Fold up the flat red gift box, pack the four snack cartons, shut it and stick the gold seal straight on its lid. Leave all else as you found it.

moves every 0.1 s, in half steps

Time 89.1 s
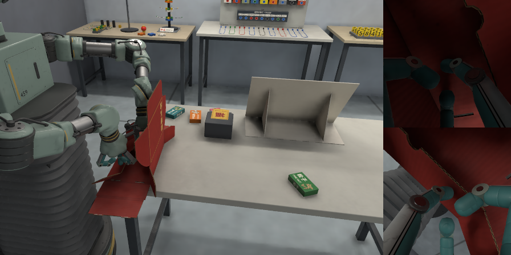C530 R440661461504594533507532406010t500501646i517509608m483509609e406590382 L460668487506592460400508504011t500498646i516491608m483490609e442592575

Lt500530510
Rt500495504
hold
Lt500528511
Rt500494504
hold
Lt500528511
hold
Lt500527511
hold
Rt500494504
R511534494
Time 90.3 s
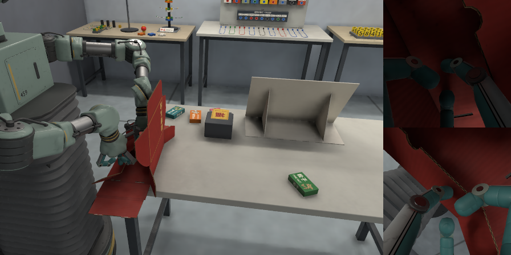C530 R440661461504594533507532406010t500501647i517509608m483509609e406590382 L459668488505592460400508504010t500499645i516491608m483490609e442592575

R502518496t500494503
R490500498493500501500e505486504
R475484503488500502500e510470508
R458474508484500502500
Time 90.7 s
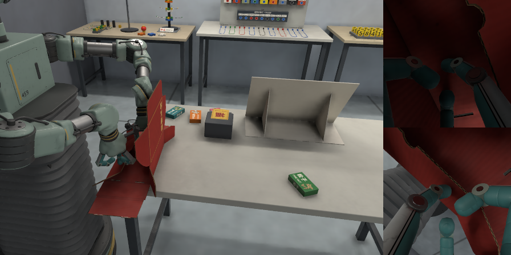C530 R439660461504595530507530405011t500497648i517509608m483509609e406588382 L460668488504592460400507505010t500500646i516491608m483490609e442592576

R439466511477500503500t500498501
R433462509475500503500t500500501
R438458504477504499500t500501500 Lt500525510
R450450496484510498500t500502499
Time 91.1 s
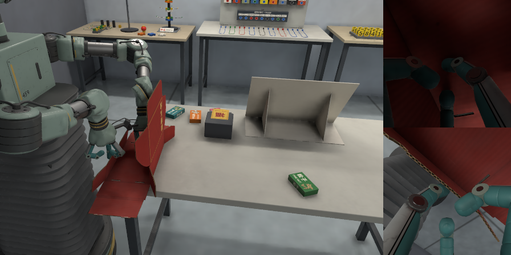C530 R429654462503598518506517402012t500496650i517509608m483509609e409580386 L460668488505592460400507504010t500500646i516491608m483490609e442592576

R462440486492514494500t500504498 Lt500525509
R476446484498514495500t500504498 Lt500525509
R488464488t500503498 Lt500524509
hold
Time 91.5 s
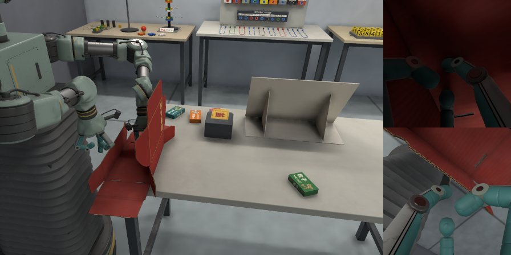C530 R424645460507599514499514401010t500500647i517509608m483509609e407574384 L460668487504592460400507505010t500500646i516491608m483490609e442592576

hold
Lt500524510
Lt500523510
R502500494500504500500
R516498468509526495500
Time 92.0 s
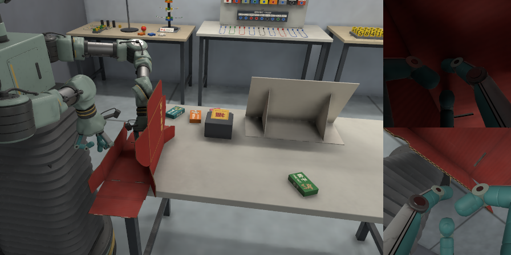C530 R424645459507599514497514401010t500500647i517509608m483509609e407573384 L459668487504592460400507505010t500500645i516491608m483490609e442592575

R531496435518550488500
R542494409528570484500
R547494398535576484500 Lt500522510
R549496397538576486500
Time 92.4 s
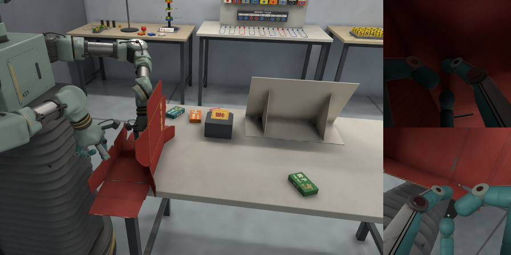C530 R431644445523594524463531413010t500500647i517509608m483509609e392579370 L459668487504592461400507504010t500499645i516491608m483490609e442592576

R549496399541574489500
R550496402545572491500
R550496402549570492500 Lt500523509
R558504403550566495500
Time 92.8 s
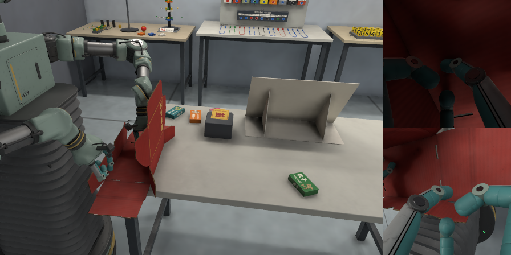C530 R440643429540585535434553446010t500500647i517509608m483509609e372587358 L459668488504592461400507505010t500499646i516491608m483490609e442592576

R566512408549562497500e433524479
R577530428539548499500
R588544450530534502500
R596558468521524502500
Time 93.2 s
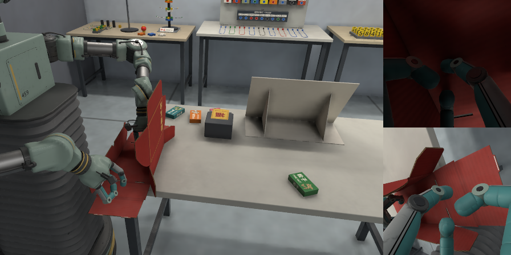C530 R453648417550576541424561479010t500500647i517509608m483509609e364591356 L459669487504592461400507504010t500499645i516491608m483490609e442592575

R598562478516518502500
R597558491512514503500 Lt500522510
R592548503510512502500
R584530526
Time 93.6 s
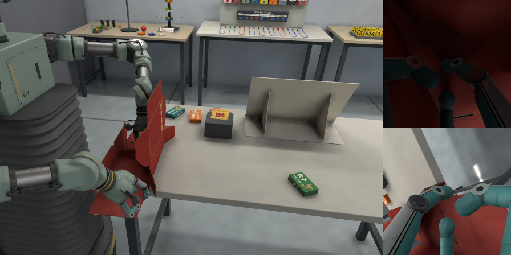C530 R470658415552574542422561490010t500500647i517509608m483509609e375598361 L459669487504592461400507505010t500499645i516491608m483490609e442592575

R573514543
R555502560504504502500
R538500566506506502500
R517502568511508505500e539508527
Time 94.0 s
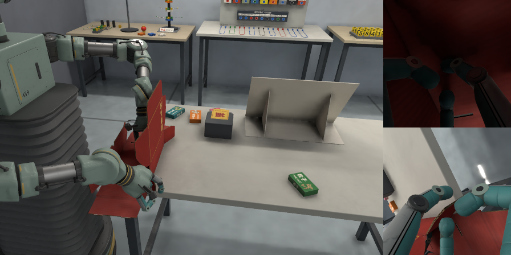C530 R479659424553573543421561494010t500500647i517509608m483509609e386601367 L459669487504592461400507505010t500499645i516491608m483490609e442592575

R502504564514508504500
R483502547512506503500
R468500526508504501500
R452496502
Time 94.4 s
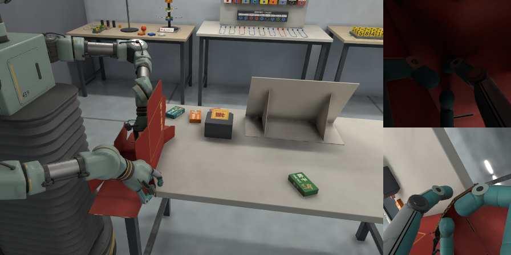C530 R476660432553571546420560500010t500500647i517509608m483509609e387602369 L459669487504592461400507505010t500499645i516491608m483490609e442592575

R444494488
R437494489
R434496498498502499500
R434498512496502498500
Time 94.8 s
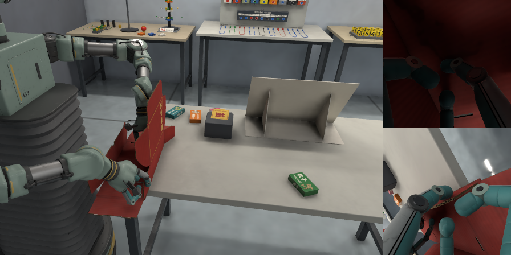C530 R466659430554571545420560501010t500500647i517509608m483509609e380602364 L459669487504592461400507505010t500499645i516491608m483490609e442592576

R436498523494502498500
R443498533493502497500
R447498543492502499500
R457498551492502499500
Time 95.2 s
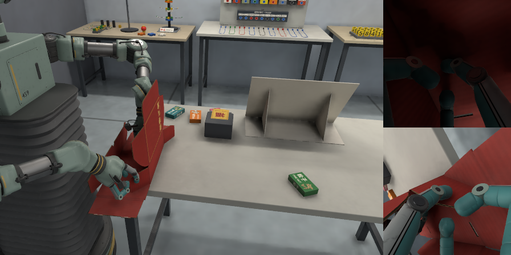C530 R456659436555572541421561500010t500499647i517509608m483509609e375603362 L459669487504592461400507505010t500499645i516491608m483490609e442592576

R467496560494502498500
R479496565495504496500e534518523 Lt500523511
R493494569495504496500
R509494567493504497500
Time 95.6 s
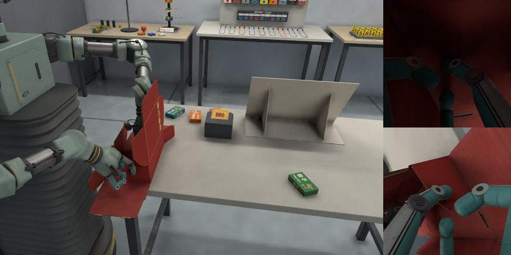C530 R453658446558572538422563499009t500500647i517509608m483509609e380606365 L459668488504592461400507505011t500498646i516491608m483490609e442592576

R521496565493502497500 Lt500525510
R534498560493502497500
R541500552494502498500 Lt500526510
R551500543494502498500
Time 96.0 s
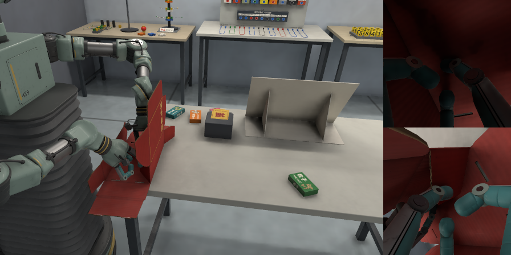C530 R459658456559573534423564498010t500501646i517509608m483509609e390609373 L459668488504592461400507504011t500498646i516491608m483490609e442592576

R553502533 Lt500526510
R541500521 Lt500527510
R518496508
R486480492497496501500
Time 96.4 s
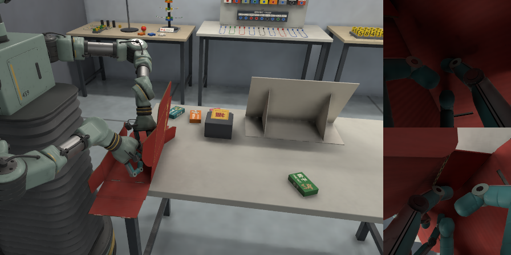C530 R465658459560573533423564497010t500501646i517509608m483509609e396610378 L459668488505592460400507504010t500499647i516491608m483490609e442592576

R458462480494490500500e484460472 Lt500527509
R439450470487482499500
R429450468479474498500
R434462472467460497500 Lt500526509
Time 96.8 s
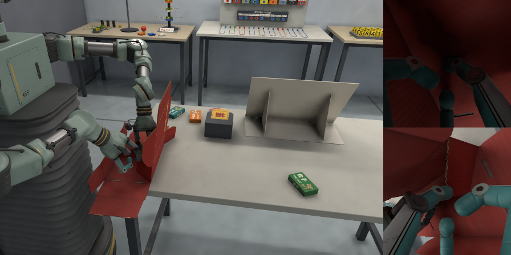C530 R455651455557575533425564484010t500501646i517509608m483509609e392602373 L460668488505592460400507504010t500500646i516491608m483490609e442592576

R442478478452446495500 Lt500524509
R451490482446436495500
R454496485444432494500
R454498485448430496500e512434503 Lt500523509
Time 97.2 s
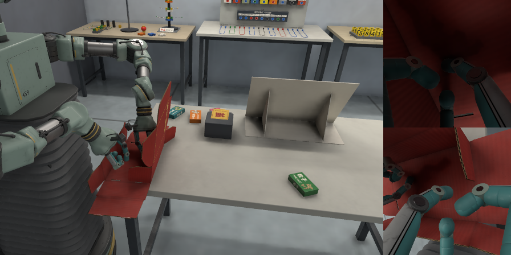C530 R446649451548583528441555441010t500500646i517509608m483509609e392591370 L459668487504592460400507505010t500500645i516491608m483490609e442592575

R453498487448428496500e515434506
R454498485451426499500e514432508 Le500516494
R454496485452424500500 Lt500523510
R456496486454424502500
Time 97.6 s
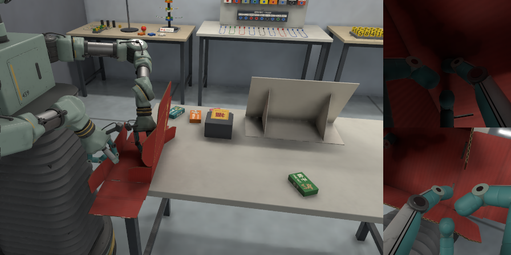C530 R438649449539590522475533409010t500500646i517509608m483509609e394580371 L459669487504592460400507505010t500500645i516491608m483490609e442592575

R456498486455422503500 Lt500522510
R456498486459422505500
R454498485461420505500
R454498485465418507500
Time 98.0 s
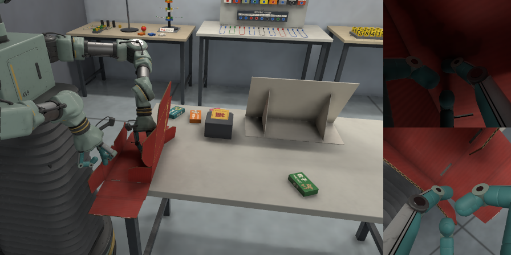C530 R430649446528595515519510402010t500500646i517509608m483509609e396571373 L459669487504592461400507505010t500499645i516491608m483490609e442592575

R453498487466418508500e512444524
R456498486468418510500 Lt500521510
R456498486469416511500
R456498486473416513500
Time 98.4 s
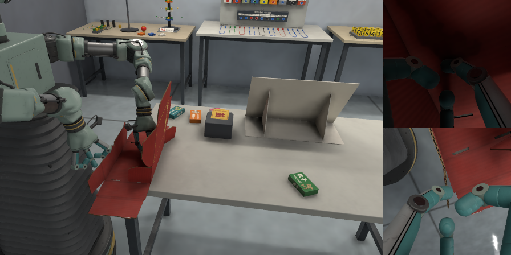C530 R422649443517598507562495422010t500500646i517509608m483509609e398562377 L459669487504592460400507505010t500499645i516491608m483490609e442592575

R456500486475416513500
R458510487479420515500e514484519
R462524488481430514500e519506517
R473542493488452512500e520540504 Lt500522511
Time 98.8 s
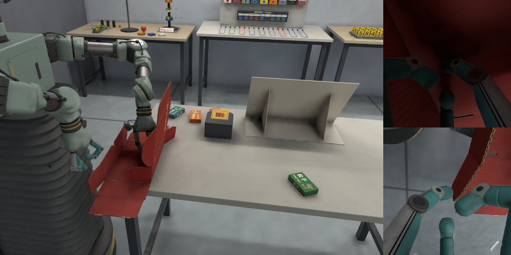C530 R415651441507600501590494457010t500500646i517509608m483509609e400558380 L459669487504592460400507505010t500499645i516491608m483490609e442592575

R487554495495474507500e517560501
R506554492498490504500e510556491
R520542484500494500500e501544492 Lt500524510
R535522473500494500500e488528482
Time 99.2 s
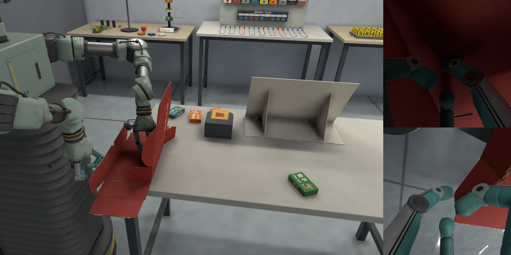C530 R416660439505600500594495465010t500500646i517509608m483509609e402566380 L459668488504592460400507505011t500498646i516491608m483490609e442591576

R545506465501492498500e477520473 Lt500525510
R557496467507494499500e470516468
R563494474513496499500i500501501e470512468 Lt500526510
R568494487520500498500
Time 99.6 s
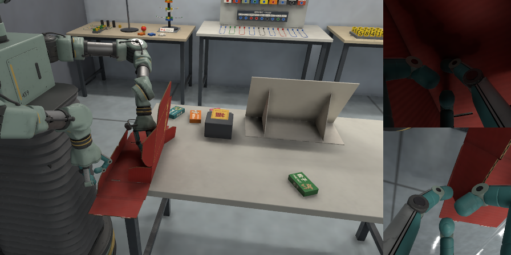C530 R423660435505600503595496468010t500500646i517509608m483509609e397569375 L459668488505592460400507504011t500498647i516491608m483490609e442591576

R568494498525504497500
R568494509527508498500
R564492518527512498500 Lt500526509
R547494517520510498500t500504498
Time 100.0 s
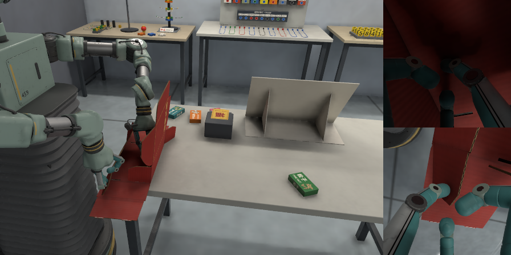C530 R435659436506598519593501464012t500496649i517510609m483509609e395573372 L459668488505592461400507504011t500498646i516491608m483490609e442591576

Rt500506497
R513498505 Lt500527510
Rt500508496 Lt500527510
Rt500509495 Lt500527510
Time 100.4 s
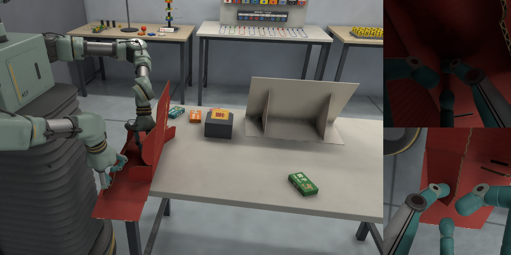C530 R437658436507597522593502462013t500495649i517510609m483509609e394574372 L459668488505592461400507504011t500498645i516491608m483490609e442591575

Rt500510495
R512500514502516505500t500510495
R524500530505542513500t500510495
R533498546507566520500t500509495
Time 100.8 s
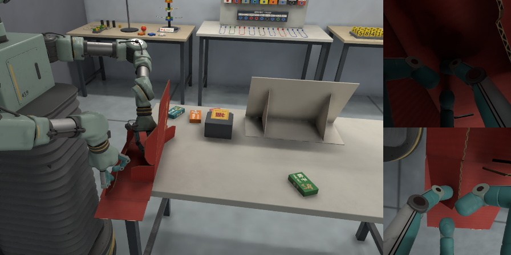C530 R438658438505597523587507451010t500501646i517510609m483509609e396574373 L460669488505592461400507504012t500497644i516491608m483490609e442592575

R533498555507580525500 Lt500529511
R526498556505584524500 Lt500529512
R516498554503586523500
R509496551502586520500
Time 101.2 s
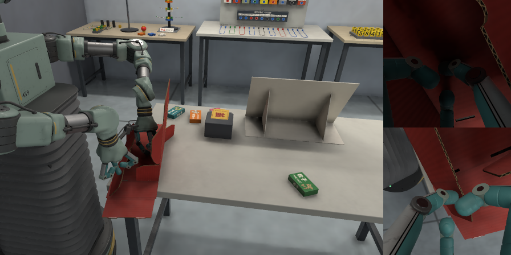C530 R442658447503597524552519417015t500508642i517510609m483509609e402577378 L460669488505592461400507504012t500496643i516491608m483490609e442592576

R503498549502586520500t500499501e526510526 Lt500531513
R493496543502588520500t500498502e522508524
R484496539502588520500t500497502
R478496538502586520500t500492505 Lt500530513
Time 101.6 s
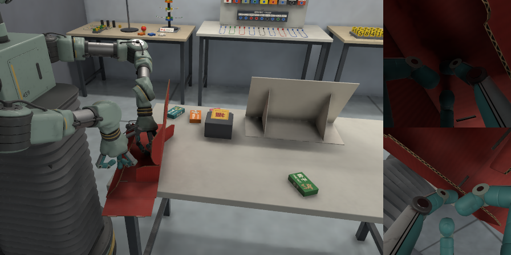C530 R441657454503597524502524403014t500507643i517510609m483509609e406578382 L460669488505592461400507504012t500497643i516491608m483490609e442592576

R476498536502586520500t500491505 Lt500531513
R475500533504586521500t500493504
R474500530504588521500t500493504
R469500528502588520500t500495503
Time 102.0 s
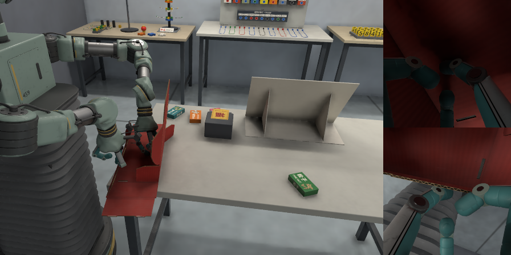C530 R437657460503597524452523415010t500500647i517509609m483509609e407581383 L460669488505592461400507504012t500497643i516491608m483490609e442592576

R465500527502586520500
R467502523501572518500 Lt500532513
R477504514502544512500t500500499i499501500
R494486498500510504500t500501499
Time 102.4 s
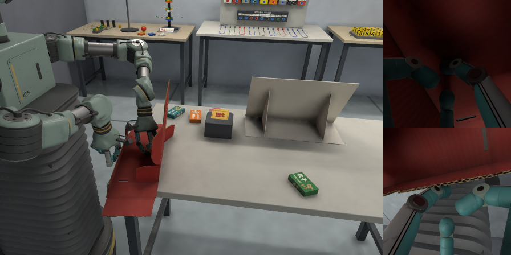C530 R433658463503597524423517439011t500498648i517510609m483509609e408585384 L460669488505592461400507504012t500497643i516491608m483490609e442592576

R508462480498476495500
R510440470494450489500t500501499
R502432468489432485500t500501499 Lt500532513
R475444483485422483500t500501499
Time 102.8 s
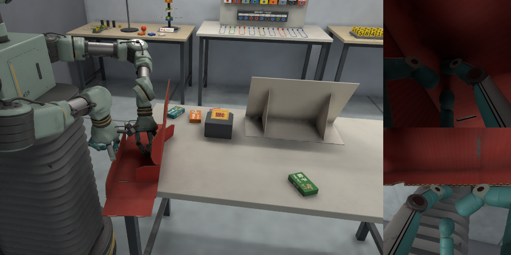C530 R434649459503598521444519419010t500499647i517510609m483509609e406578383 L460669488505592461400507504011t500497643i516491608m483490609e442592576

R438468503482420482500t500501500e508440518 Lt500533514
R416498519479424483500
R416524526480430485500 Lt500534513
R441544523485446489500
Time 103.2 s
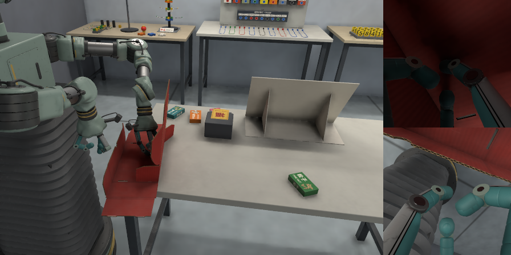C530 R423648461506599512481513403010t500500647i517510609m483509609e409569387 L460669488505592461400508504012t500496645i516491608m483490609e442591576

R473556517491464496500
R505550509496482500500
R527532503498492504500 Lt500535512
R540512497500498506500
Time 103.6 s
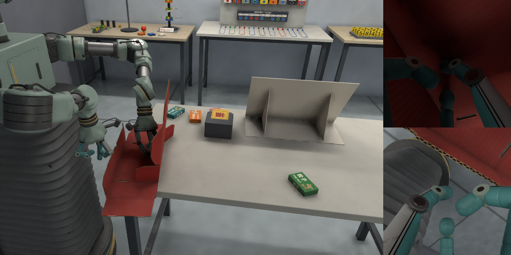C530 R422656463505600508498509400010t500500647i517510609m483509609e413573392 L460669488505592461400507504012t500497645i516491608m483490609e442591576

R543502496501500507500 Lt500536512
R525498487500506506500
R487498473498516506500
R455500451497526503500
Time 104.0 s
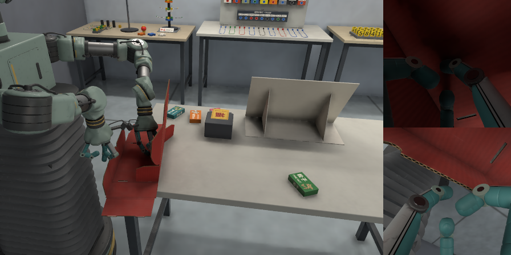C530 R425656460501600508493508401010t500500647i517510609m483509609e413573392 L460669488505592461400507504011t500497645i516491608m483490609e442591576

R442506426497532501500
R444510405499534502500
R451516389499534502500 Lt500535511
R456516382500536500500 Lt500534511
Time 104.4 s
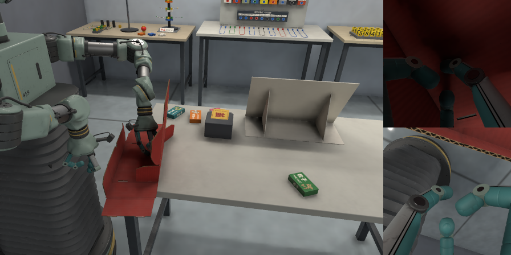C530 R416658445502600507473507404010t500500647i517510609m483509609e402575379 L460669488505592461400508504011t500498645i516491608m483490609e442591576

R459518381500536500500e389510406
R458516383500536500500 Lt500532511
R460516384500534500500
R458518383500534500500 Lt500531512
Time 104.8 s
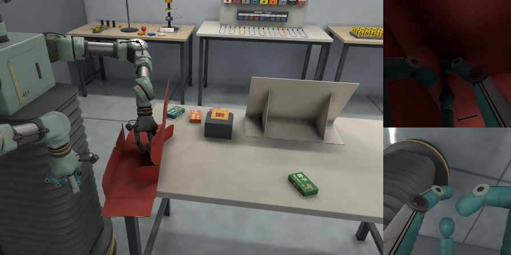C530 R409661425503600507454508412010t500500647i517510609m483509609e382577363 L460669488505592461400507504010t500499644i516491608m483490609e442591576

R459518381498534499500
R465514401498530499500
R478508439
hold
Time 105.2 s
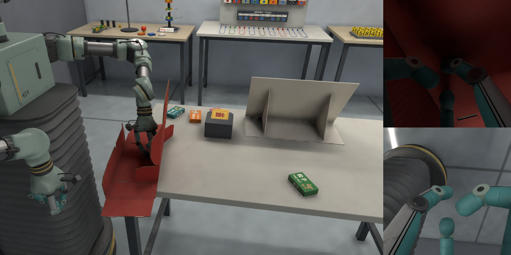C530 R404664410505600506441508419010t500500647i517510609m483509609e361580355 L460669488505592461400507504011t500499644i516491608m483490609e442591576

hold
R501498503499500502500
hold
hold
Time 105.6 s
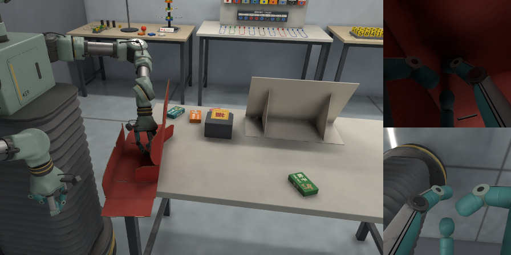C530 R403664410504600506441507420010t500500647i517510609m483509609e361580354 L460669488505592461400507504010t500499645i516491608m483490609e442591576

R510498508511482494500
R520498519522462490500
R527500524529448482500
R530500528531444478500
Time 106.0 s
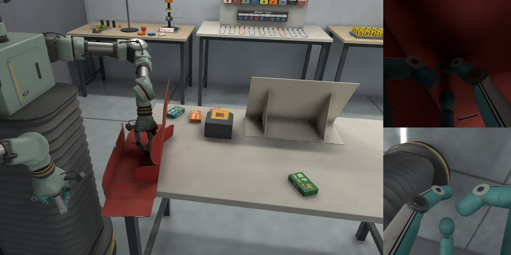C530 R406664412507598516455517412010t500500647i517510609m483509609e358581354 L460669488505592461400507504010t500499645i516491608m483490609e442591576

R528500527530446476500
R529500529530446474500
R529500529529446471500
R529500529529446467500e496508498
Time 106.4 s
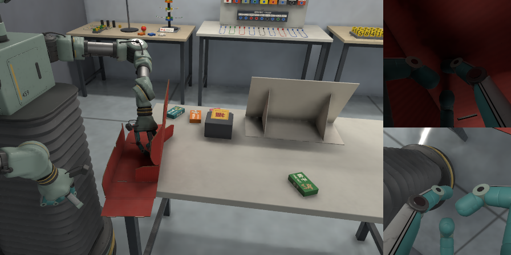C530 R412664418514591538493539408010t500500647i517510609m483509609e355583353 L460669488505592461400507504010t500499645i516491608m483490609e442591576

R530500528528448464500 Lt500531512
R530502528527450461500
R533502531526454459500
R537504535523458460500
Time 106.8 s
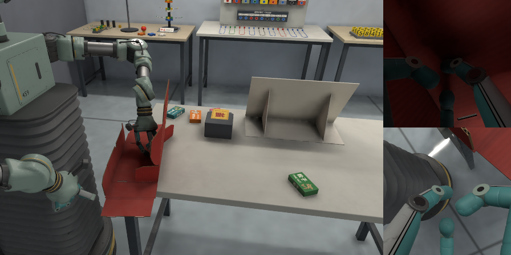C530 R417664424519580556528551419010t500500647i517510609m483509609e355585353 L460669488505592461400507504011t500498645i516491608m483490609e442591576

R544506540518468468500
R548508542510480480500
R547506533505492489500
R545504521501498492500
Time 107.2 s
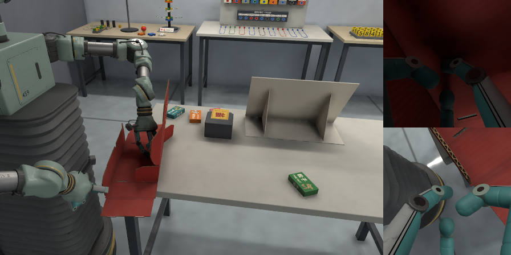C530 R425666430521574564544551426010t500500647i517510609m483509609e362589355 L460669488505592461400507504011t500498645i516491608m483490609e442591576

R542502509500500489500
R542500502498498484500
R541498500498494480500
R543496501497490477500
